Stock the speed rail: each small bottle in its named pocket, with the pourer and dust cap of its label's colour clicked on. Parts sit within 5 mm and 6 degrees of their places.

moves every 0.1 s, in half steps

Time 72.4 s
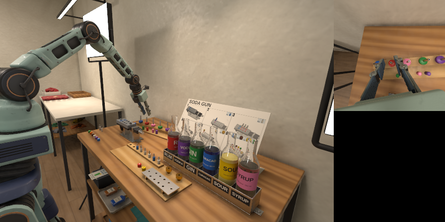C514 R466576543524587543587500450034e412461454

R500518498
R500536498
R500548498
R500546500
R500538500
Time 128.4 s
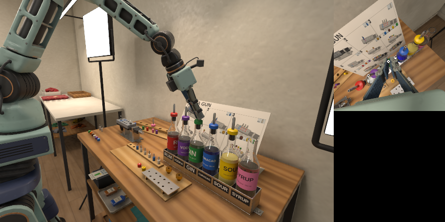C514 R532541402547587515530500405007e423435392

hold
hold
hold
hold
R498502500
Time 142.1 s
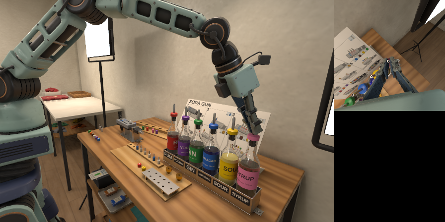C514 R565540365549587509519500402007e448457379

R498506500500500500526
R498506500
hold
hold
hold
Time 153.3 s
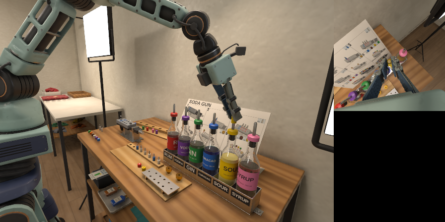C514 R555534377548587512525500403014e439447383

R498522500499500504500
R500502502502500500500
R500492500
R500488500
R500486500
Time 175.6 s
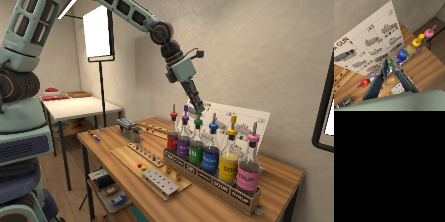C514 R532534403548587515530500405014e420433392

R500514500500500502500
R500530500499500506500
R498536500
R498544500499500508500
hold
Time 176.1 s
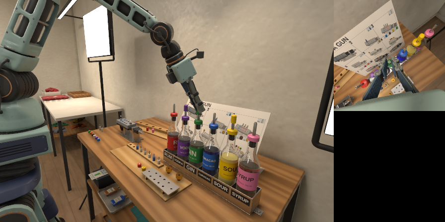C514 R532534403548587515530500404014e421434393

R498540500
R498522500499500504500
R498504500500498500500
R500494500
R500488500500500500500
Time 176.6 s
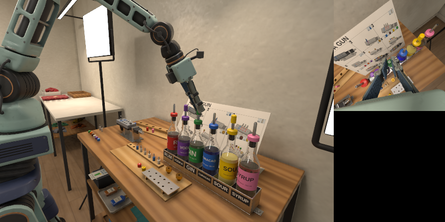C514 R532534403547587515530500405014e420433392

hold
R500488500
hold
hold
hold
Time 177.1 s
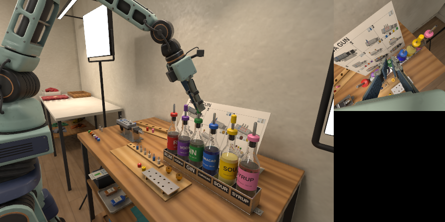C514 R532533403547587515530500405014e420433392

hold
R498502500
R498508500500500500526
hold
hold
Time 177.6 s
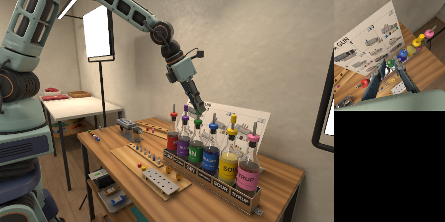C514 R532533403548587515530500405032e420433392

hold
R500504500
hold
hold
hold
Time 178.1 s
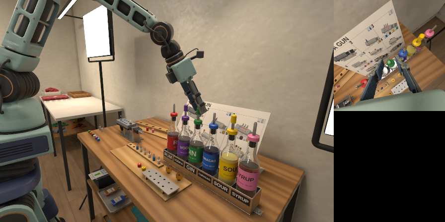C514 R532534403548587515530500405040e420433392

R499476504
R500454514
R497452542500496500500
R493468568500490502488
R482496586500486502500
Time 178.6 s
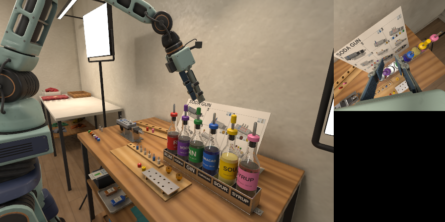C514 R531525413546587517534500406037e417432395

R472518599500486502500
R464532600500486502500
R458540599500484500500
R455546592500484500500
R451548592500484502500
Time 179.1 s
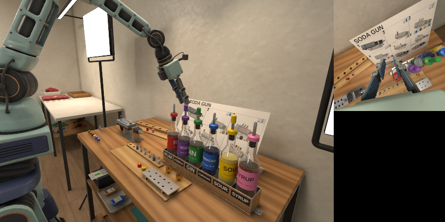C514 R522534437543587522546500411028e416432401

R452550590500486502500
R450550585500486502500
R448552587500484502500
R448552585500484502500
R448552585500486502500
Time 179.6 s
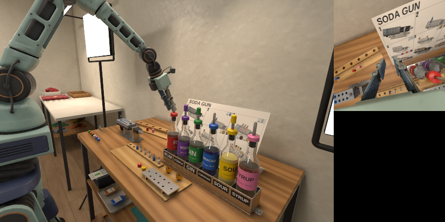C514 R508548461538588527558500419028e417435409

R446552585500486500500
R446554587500484500500
R448552585500484502500
R451552583500486502500
R446552585500486502500
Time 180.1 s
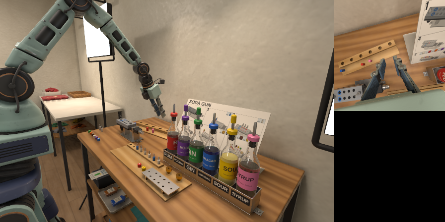C514 R493564486533589532570500428028e419440422

R446552585500484500500
R449552583500486500500
R447554583500486502500
R444554584500486502500
R447552583500486500500
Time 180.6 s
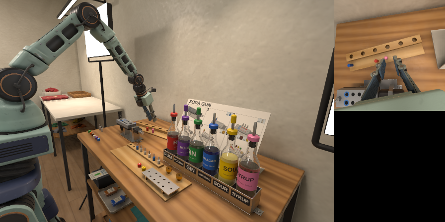C514 R480577507528590535578500437028e420450438

R449550581500488500500
R457544568500490500500
R468532550500492500500
R484516526
R495504509
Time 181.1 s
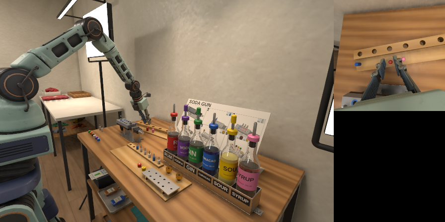C514 R470587523525590536583500444028e417459449

hold
hold
R500522500
R500546502
R500552502
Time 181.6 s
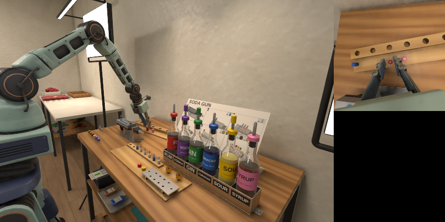C514 R470593523525590536583500444028e418462451

R500540500
R500522498
R500508500
hold
R498500500500500500472
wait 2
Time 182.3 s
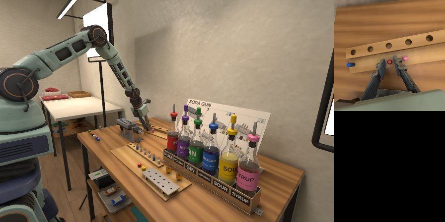C514 R469597523525590537583500444028e420465453

hold
hold
hold
hold
hold
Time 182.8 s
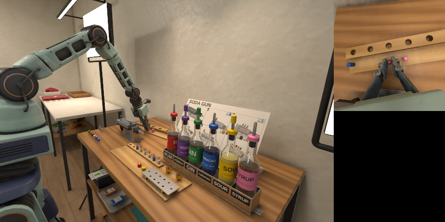C514 R469597523525590536583500444015e420465453

hold
hold
R502476498
R504452490
R513432468500504500500
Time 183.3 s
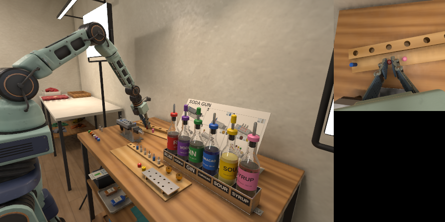C514 R470592522525590537583500444014e419462451

R523426443500506502500
R532428426500510502500
R535434420500510500500
R535438420498512500500
R535438420498512502500
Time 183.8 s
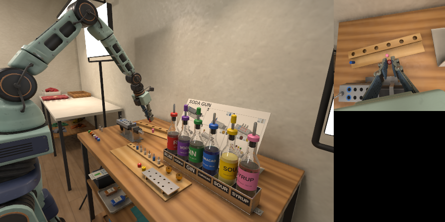C514 R477573504528590535578500437014e418446434

R537436419498514500500e480456446
R535436418500514500500e476460450
R534436422500514500500e476464450
R537434421498514500500
R535438420498514502500
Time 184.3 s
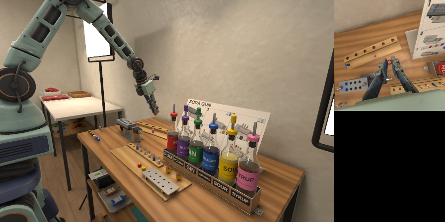C514 R487555481532590531569500427014e412435419

R537438419500514500500
R537440417500516500500
R538444415498516500500
R539448417498516500500
R542450411500518500500
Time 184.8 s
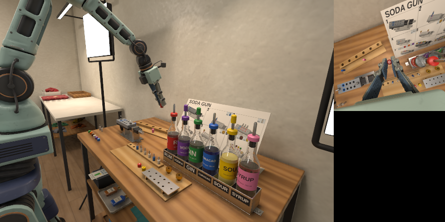C514 R497539459536590525558500418014e406429407

R541456409500518500500
R540460411500518500500
R540464415498518500500
R537468421498516500500
R528478438500512500500
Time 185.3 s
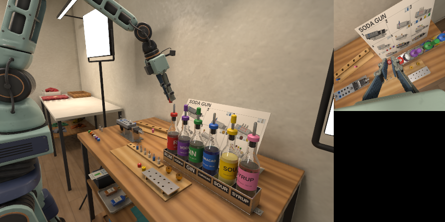C514 R507529435539590519544500410014e404427401

R519484454500510500500
R510492475
R506496489498502500500
hold
R502500500
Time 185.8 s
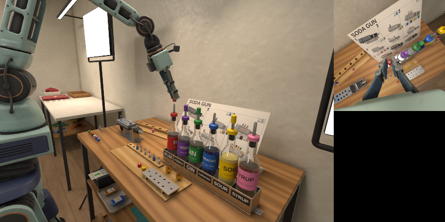C514 R510527428540590517539500408014e404427399

hold
R500500500
hold
R500506500
R498514502
R498518502
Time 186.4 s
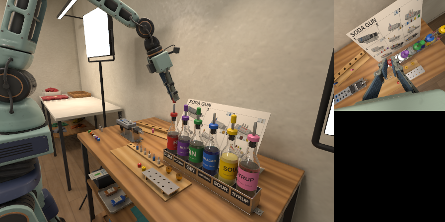C514 R510528429540590517539500408014e404427400

R500516500
R500522500
R500526500
R500518500
hold
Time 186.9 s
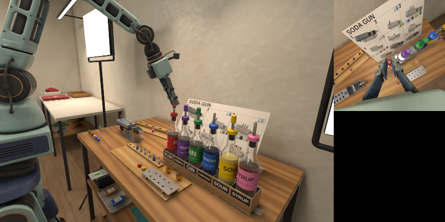C514 R510533429540590517539500408014e406428400

hold
R500514500500502502500
R500530500499502504500
R498536500497500506500
R500542502
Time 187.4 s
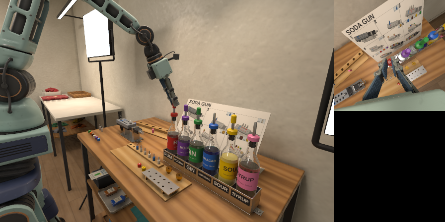C514 R510534429541590517539500408014e407429401

R500542500497500508500
R498538500
R498522500499500504500
R498502500500500500500
R500492500
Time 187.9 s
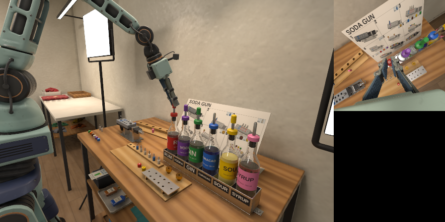C514 R510534429541590517539500408014e406428400

R500486500
hold
hold
R500494500
hold
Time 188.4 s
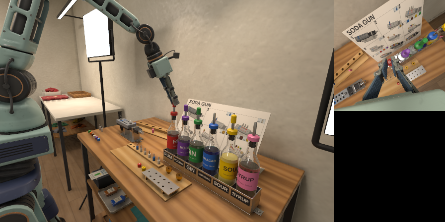C514 R510533429540590517539500408014e406428400

hold
hold
hold
hold
hold
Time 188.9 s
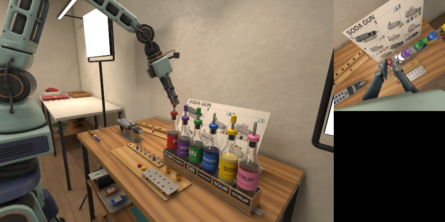C514 R511533429540590517539500408014e406428401

R498502500
R498508500502500500526
hold
hold
R498502500
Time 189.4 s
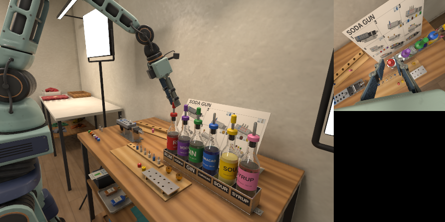C514 R510533429540590517539500408036e406428400

hold
hold
hold
hold
hold
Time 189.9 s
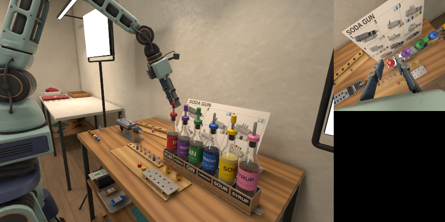C514 R510534429540590517539500408040e407428400

R505480505
R510462516
R516470537500496500500
R515492557500492500488
R501514573500490500500
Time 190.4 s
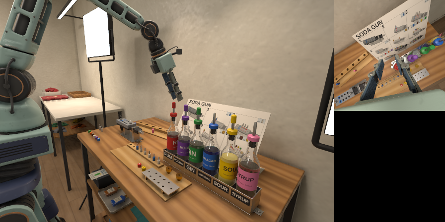C514 R513529438539590519542501409040e408429403

R481526582500488500500
R464534587500486498500
R454538586500484498500
R451540583500484500500
R447542581500484500500
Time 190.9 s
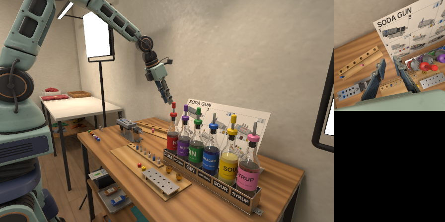C514 R504537459537590523553500415028e409431409

R447544583500484500500
R447544581502484500500
R445542578502484500500
R445544578500484502500
R445544580500484500500
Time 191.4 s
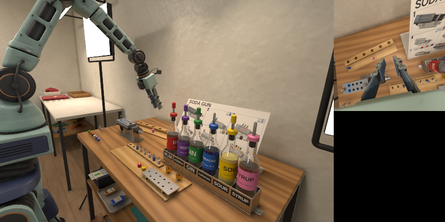C514 R488551483533590529566500425028e409434418

R445546582500486500500
R445544578500486500500
R447542579502486500500
R445544580502486500500
R445544582500486500500
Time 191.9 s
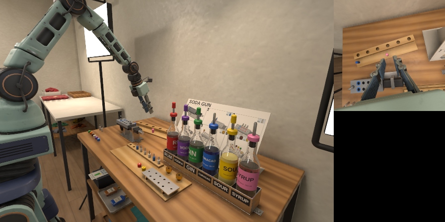C514 R473563505529590533575500434028e409440431

R443544580500486500500
R445542580502486500500
R445544580502486500500
R445544578500488500500
R445544578500488500500
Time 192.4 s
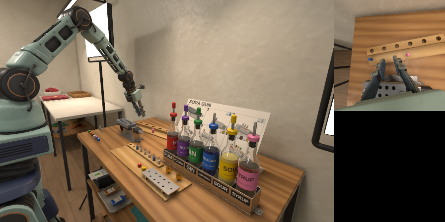C514 R460574525525590536582500443028e406450446

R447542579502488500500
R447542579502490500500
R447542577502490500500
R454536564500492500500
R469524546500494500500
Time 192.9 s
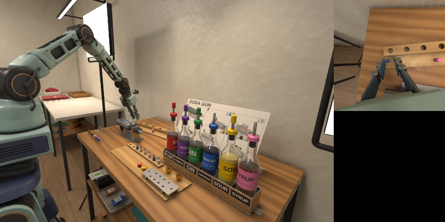C514 R446585545521590538587500451028e402463460

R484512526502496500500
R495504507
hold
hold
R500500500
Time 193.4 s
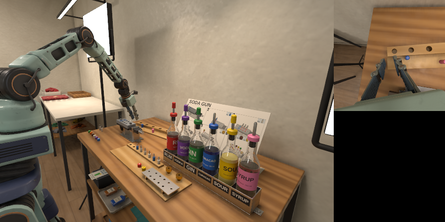C514 R444587548520590539588500453028e401465461

hold
hold
R516498490502506498500
R532498479505514497494
R543498468505518497500
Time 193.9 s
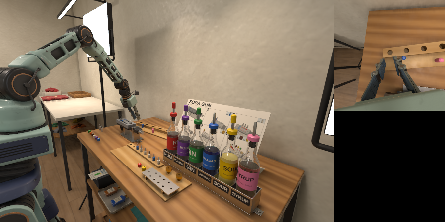C514 R448586545524589539585500447027e401464461

R552500466507522497500
R547504469505520497500
R534508477503516496500
R518506489
R505502495
